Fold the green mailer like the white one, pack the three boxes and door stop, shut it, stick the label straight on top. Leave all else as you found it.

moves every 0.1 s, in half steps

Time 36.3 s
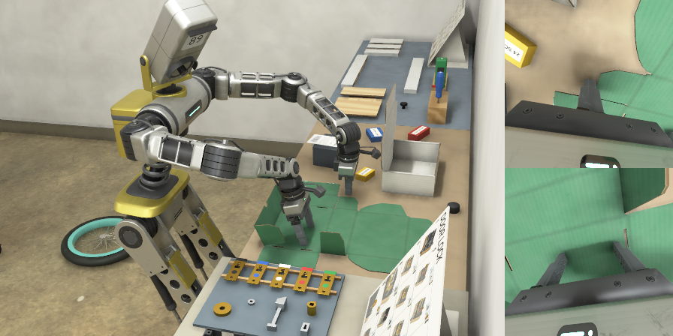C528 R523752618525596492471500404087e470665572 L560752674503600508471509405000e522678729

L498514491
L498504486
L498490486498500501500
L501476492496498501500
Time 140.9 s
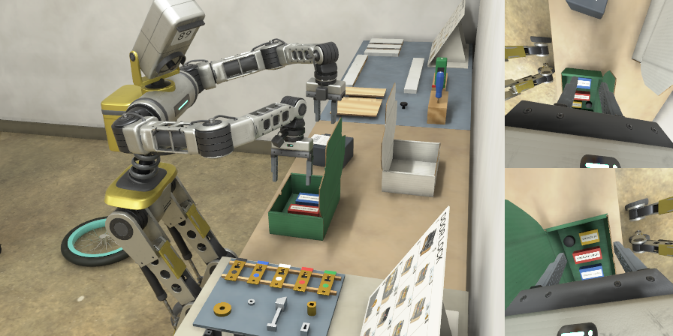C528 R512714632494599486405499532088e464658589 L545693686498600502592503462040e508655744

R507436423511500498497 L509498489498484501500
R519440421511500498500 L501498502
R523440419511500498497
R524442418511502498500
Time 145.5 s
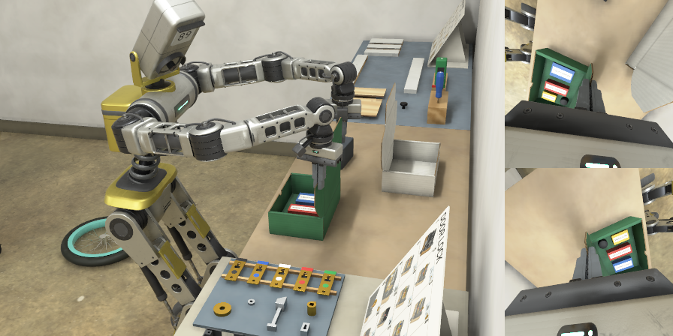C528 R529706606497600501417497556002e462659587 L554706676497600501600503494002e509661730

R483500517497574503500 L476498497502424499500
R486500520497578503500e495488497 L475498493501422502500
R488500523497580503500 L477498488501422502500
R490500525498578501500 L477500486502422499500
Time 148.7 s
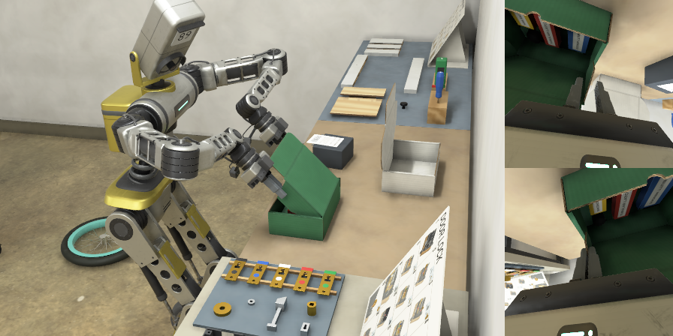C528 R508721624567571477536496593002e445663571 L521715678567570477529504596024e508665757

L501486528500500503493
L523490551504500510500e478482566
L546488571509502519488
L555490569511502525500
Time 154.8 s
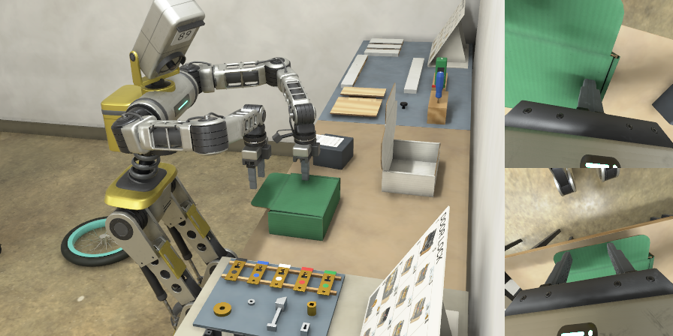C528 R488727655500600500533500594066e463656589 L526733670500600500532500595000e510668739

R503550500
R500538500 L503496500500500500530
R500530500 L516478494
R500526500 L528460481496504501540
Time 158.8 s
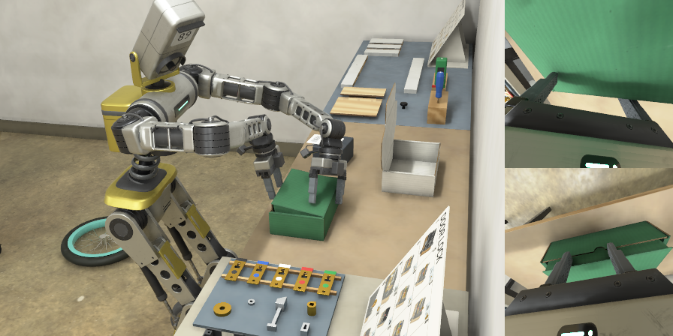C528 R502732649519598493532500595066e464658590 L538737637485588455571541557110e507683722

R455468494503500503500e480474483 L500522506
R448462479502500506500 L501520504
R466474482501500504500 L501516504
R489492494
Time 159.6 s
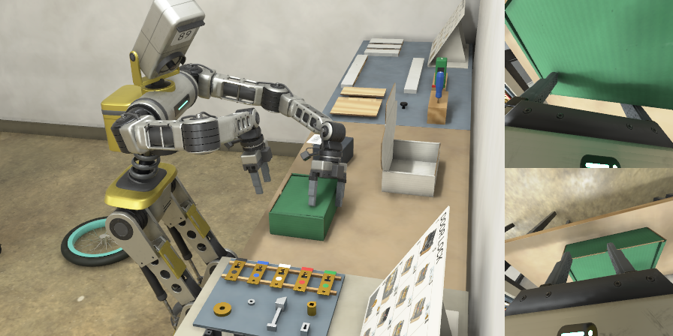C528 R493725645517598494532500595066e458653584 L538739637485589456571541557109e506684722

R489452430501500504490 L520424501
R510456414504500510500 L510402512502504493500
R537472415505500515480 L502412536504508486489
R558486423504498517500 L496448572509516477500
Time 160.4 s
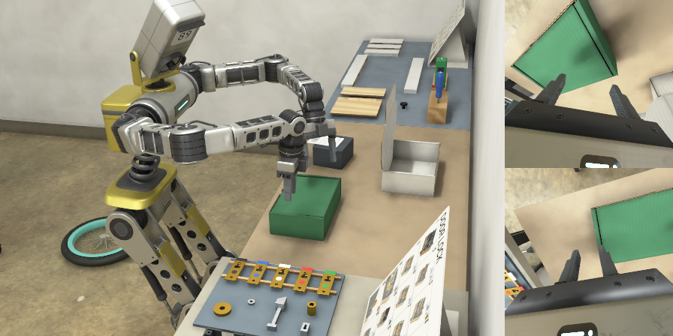C528 R512716612493600502532500595033e451655577 L537719669511594467592503540082e509669752

R518498481 L485498627513528460491e464480626
L485496627513530457500
L485496627513530457492
L487496625513528460500
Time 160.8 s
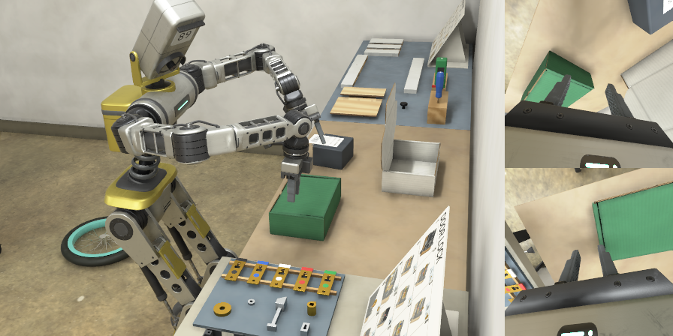C528 R513715611493600502532500595033e452656578 L534718697534589471594470518065e499667779

R500502500500500500500 L487494625513528460491
L485494624514528459500
L484494625514528459492
L485494624512528458500
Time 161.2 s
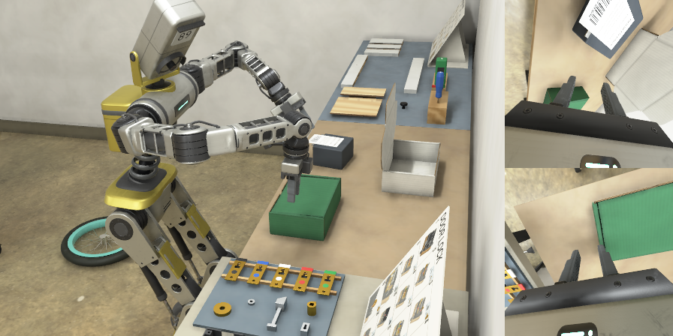C528 R513716611493600502532500595033e452656578 L531716724555578469581441495048e474670804

L484494622512526458491
L484496622514526459500e321508544
L489504618513526460500e334504522
L506536580508520469500
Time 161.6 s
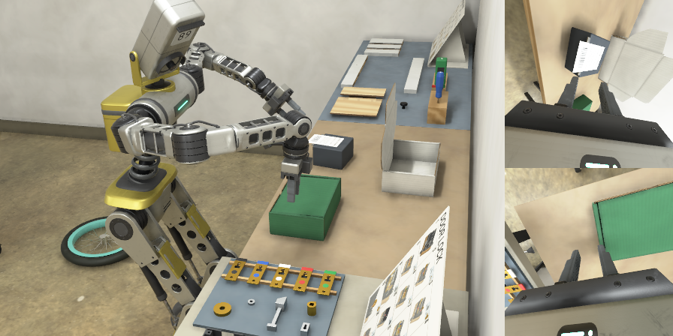C528 R513715611493600502532500595033e452656578 L528717749570561463556421476039e437672814

L522572531505510485500
L521562503503504495500
L509524498
hold
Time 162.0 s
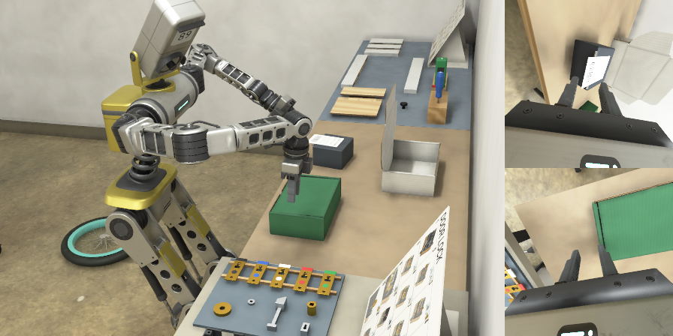C528 R513715611493600502532500595033e452656578 L531727751571558461552419473039e438673814

hold
L516514491501500502496
L529526485501500502494
L534528484
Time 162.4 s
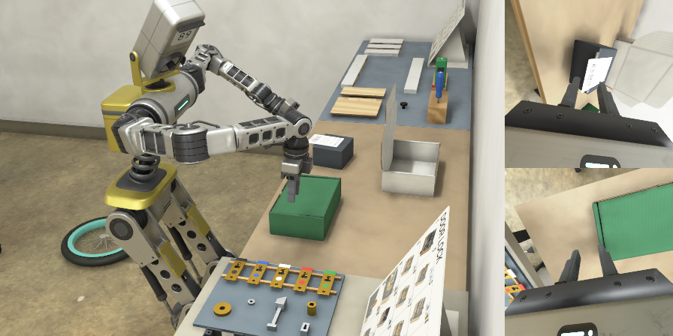C528 R513716611493600502532500595033e452656578 L535730748571559462552419472033e443673814

L529524485
L522518489
L516512491500500500487
L510500494
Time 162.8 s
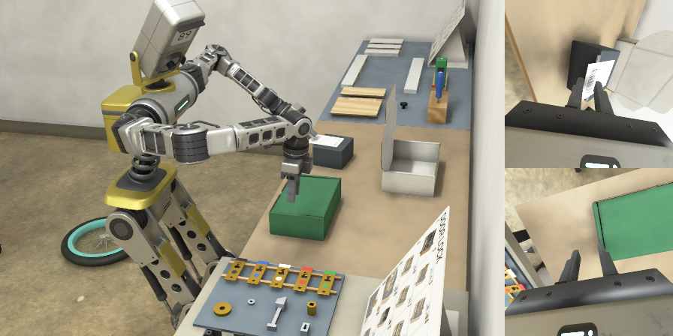C528 R513715611493600502532500595033e452656578 L539734746571559462552419472020e451674813

L505488496500498500489
L505482496
L509486495499500498491
L507494496
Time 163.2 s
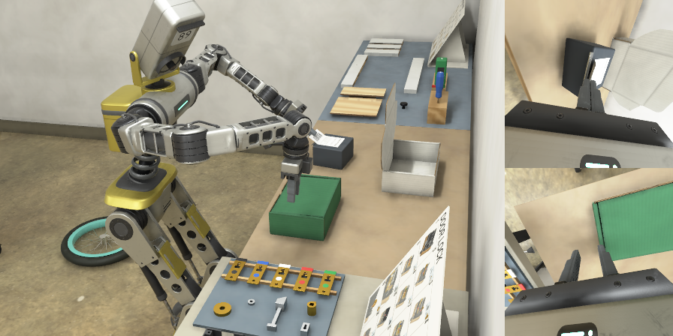C528 R513716611493600502532500595033e452656578 L540730745572559462552419473000e451673813

L501502502
L501504502501500502500
hold
hold
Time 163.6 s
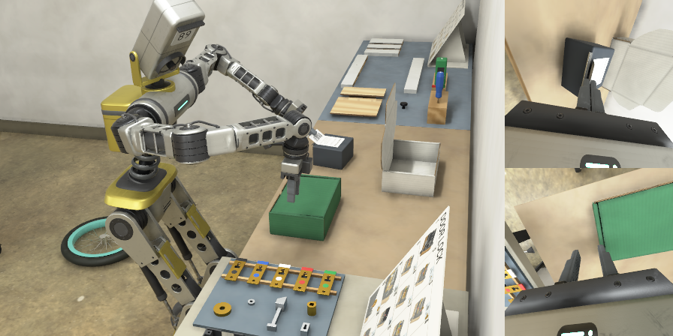C528 R513715611493600502532500595033e452656578 L540730745572558462552419473000e452673813

L500482503
L498458504
L494444505
L490440501
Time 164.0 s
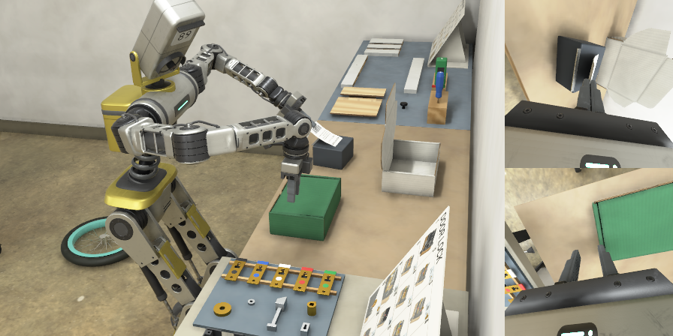C528 R513715611493600502532500595033e452656578 L540721746571559462552419472000e448673813

L488428489
L485420471500498500500e497506500
L482446439
L483482407500496500500
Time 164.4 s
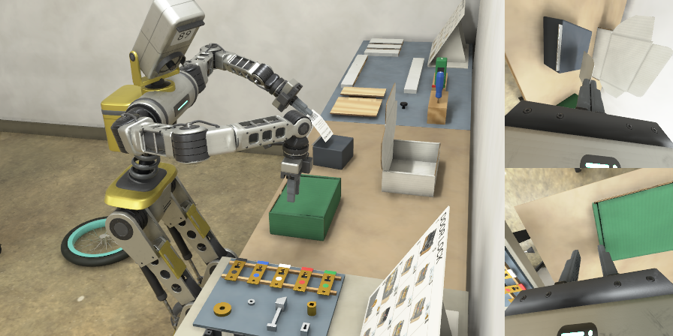C528 R513715611493600502532500595033e452656578 L536708736572559463553420473000e449673813

L484502392500494500500
L482504391500494500500
L481504392500496500500
L482504391499496498500e625476418
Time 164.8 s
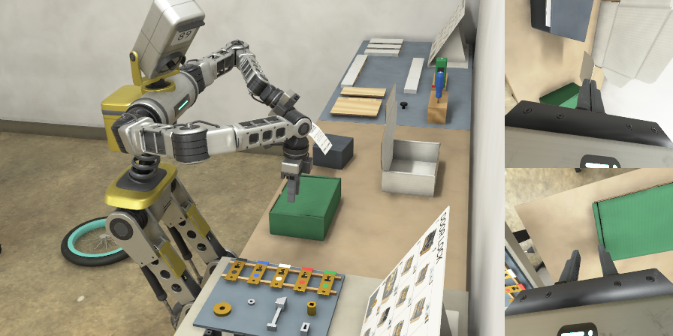C528 R513715611493600502532500595033e452656578 L533709715573559466554420474000e474668803

L482506391499494498500
L482504391500494500500
L482506391498496501500
L482506391498496501500e578494369
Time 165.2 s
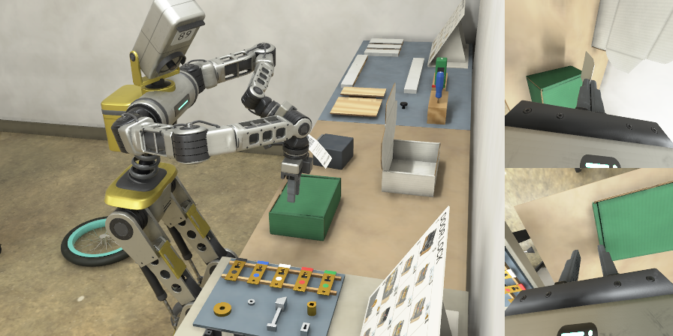C528 R513716611493600502532500595033e452656578 L529710689574559469555419478000e499666779

L481504392500496500500e561494363
L481504392500496500500e544498364
Re497494500 L480504391500496500500
L482504391500496500500
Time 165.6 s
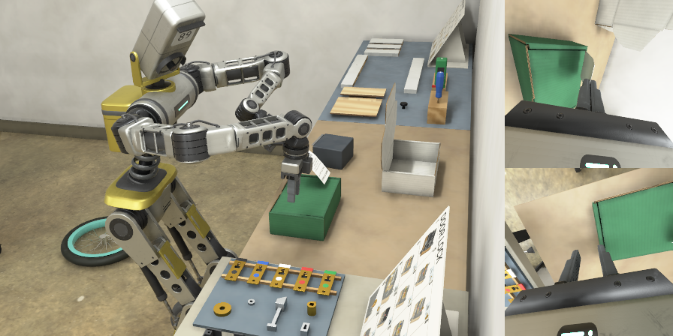C528 R513716611493600502532500595033e452656578 L525711668576559472555419479000e509665749

L481504392500496500500
L482504399500496500500
L488504437
hold
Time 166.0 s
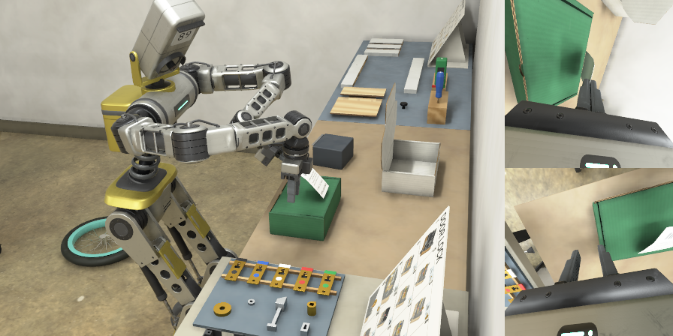C528 R513716611493600502532500595033e452655578 L522712648576559475556420481000e509667727

L500498500
hold
R504502505 L500502500
R524514534 L501520502
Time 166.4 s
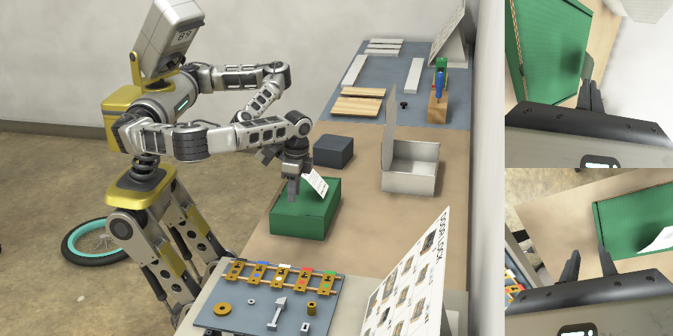C528 R514716612493600502532500595033e453655578 L521712648576559474556419481000e509667727

R548526567 L498536501
R556532583 L488540505
R556532583 L478538508
R554534580500500497500 L475538508
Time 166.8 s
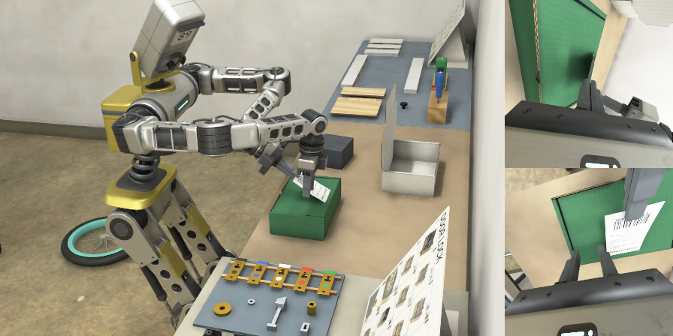C528 R526723630492600502532500595033e466659592 L518721649576559474556419481000e509672726

R551540577 L480540507
R541546565 L485538505
R529548552 L491536502
R516540528 L496528501e499508496
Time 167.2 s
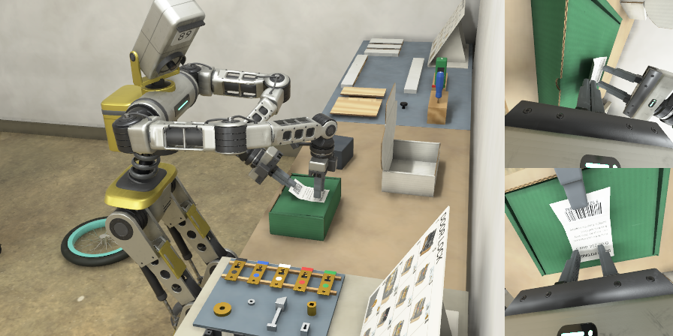C528 R533732642493600502532500595033e474666607 L516728650576559474556419481000e508677725

R505528509 L497518500e498498491
R500514500 L500508500e500494497
hold
hold
hold
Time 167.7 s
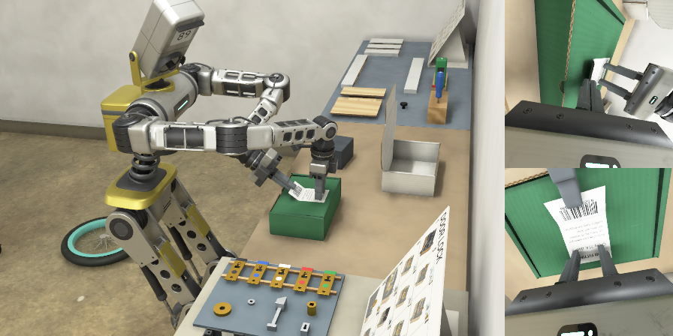C528 R534734644494600502532500595033e475667609 L516730650577559474555419481000e508676724

L499500498501500502520
L500496500
hold
L496494501
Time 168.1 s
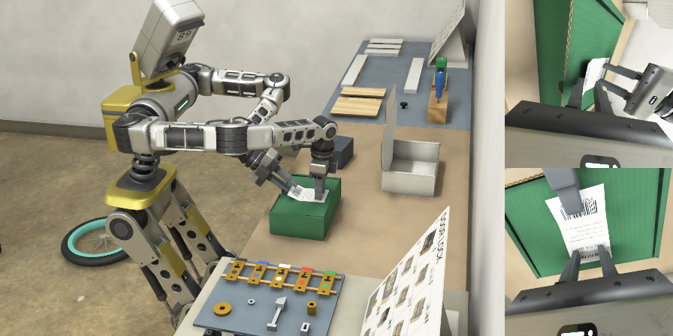C528 R534734644494600502532500595033e475667609 L516730650576559474556419481020e508676724

L483486504e499476490
R499510498 L475476514500500500506e499460490
R493498501e502504496 L477466541501500504500e506460522
R481484506e495484485 L486462570505498512515
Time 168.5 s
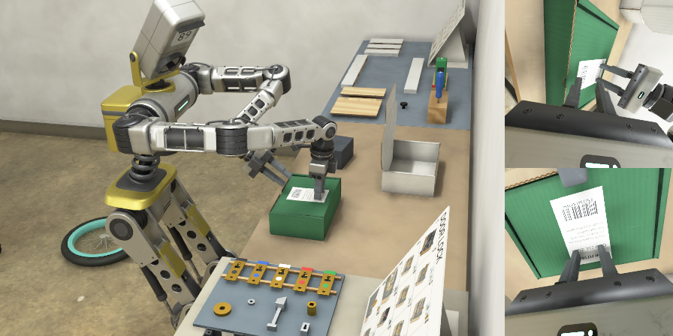C528 R533734644493600502532500595033e475668609 L511724656575561474558421480039e509669725

R461482513e489472472 L507464584507498520500
R448492516500502500500 L528468587508500525516
R462512511 L539474588511500528500
R483520504 L540476589511500528515
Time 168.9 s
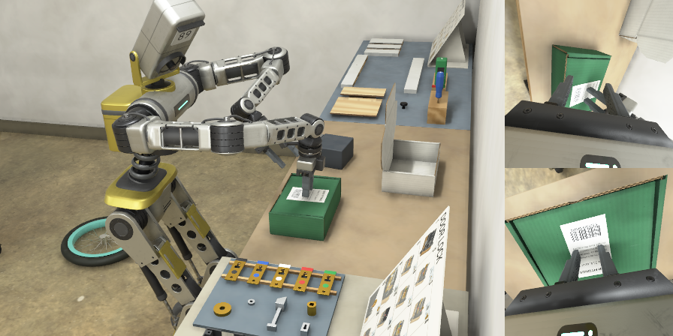C528 R525733647494600502533500595033e472664603 L517718675562576479572435475070e509662749

R496520501 L539474588509500529500
R500512500 L538472586509500529516
R496498501 L538474586509500529500
R485482505 L537478582509500526500
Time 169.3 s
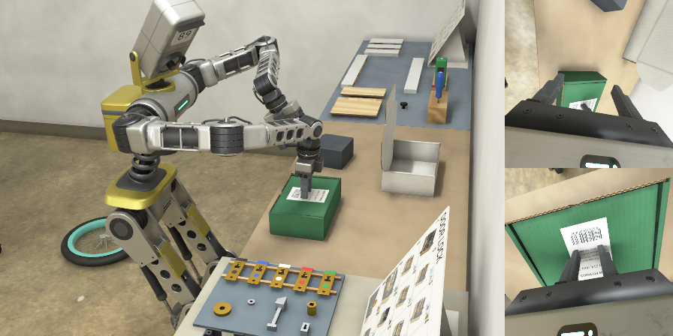C528 R524734647493600502532500595033e472664602 L524712692546587484583451472088e501658773

R465480512 L520484551506500516500
R449494518 L506494516
R462512511 L500500500
R485520505
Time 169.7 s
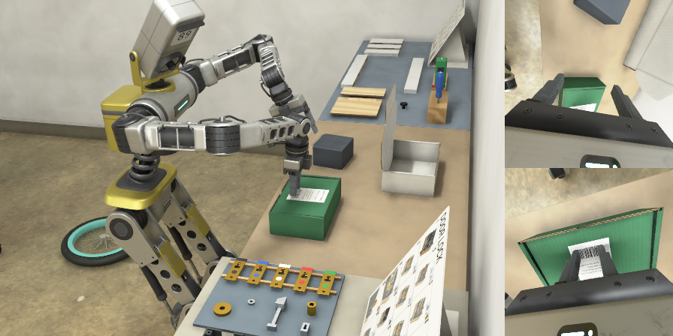C528 R516733650494600502532500595033e470662599 L526710699540591486586458471088e498658778

R496520501
R498516501
hold
hold
hold
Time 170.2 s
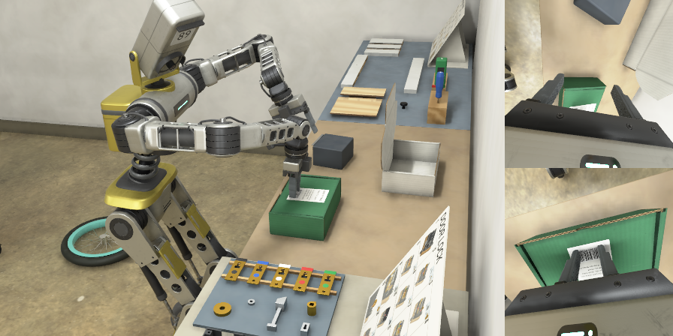C528 R516734650494600502533500595033e470663599 L526710699540591486586458471088e498658778

hold
hold
hold
L503502500
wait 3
R495468494501500502503
R491428484501500502519
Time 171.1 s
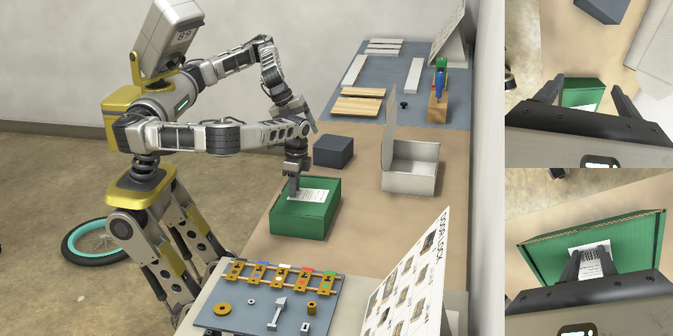C528 R515732649493600502532500595036e469662598 L527711699540591486586458471088e498658778

R483418456500500500500
R474438430500500500518
R471450414
R470454410500500500518
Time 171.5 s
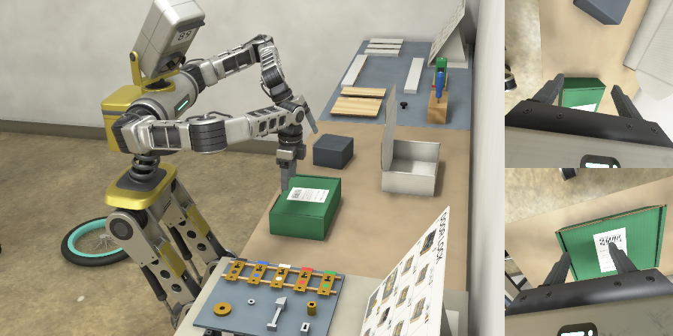C528 R510717636494600502533500594070e460654586 L527711699540591486586458471088e498658778

R470456410
R471460417e444484453
R482476449e465486475
R494492484
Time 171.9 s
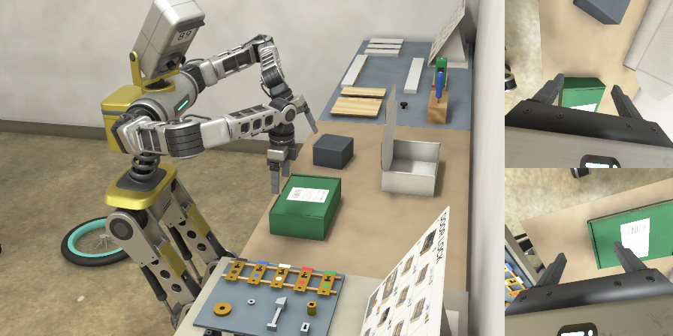C528 R504709619494600503533499594088e449651576 L526710699540591486586458471088e498658778

R500500500
hold
L500500500
hold
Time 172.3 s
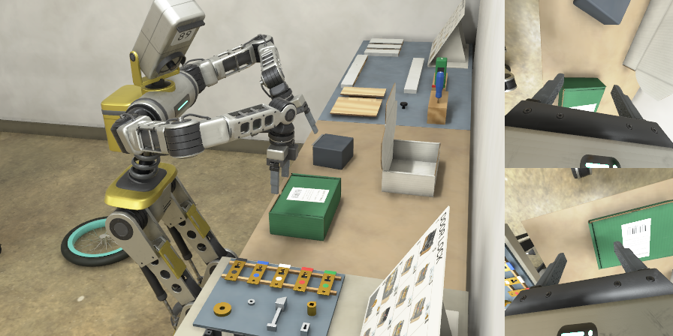C528 R504709619494600502533500595088e449651576 L527711699540591486586458471088e498658778

hold
hold
hold
hold
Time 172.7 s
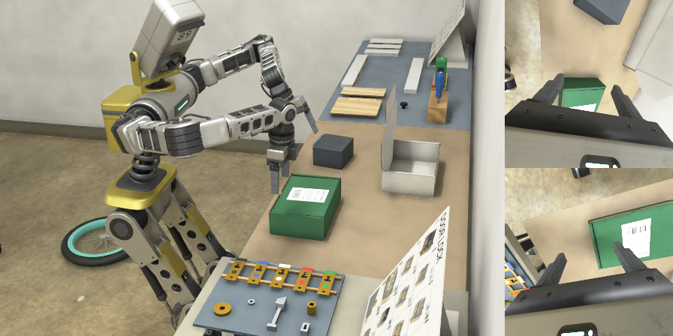C528 R504709619494600502533500595088e449651577 L527711699540591486586458471088e498658778

hold
hold
hold
hold
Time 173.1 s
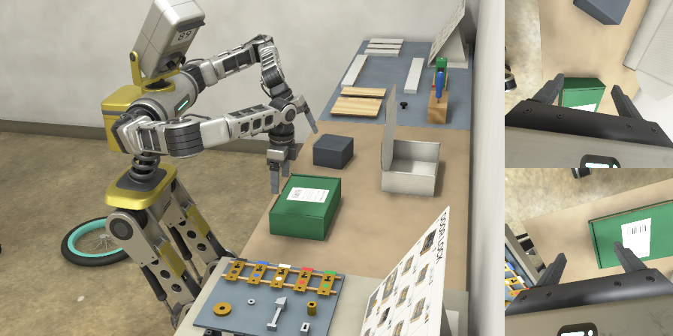C528 R504709619494600502533500595088e449651577 L527711699540591486586458471088e498658778

done
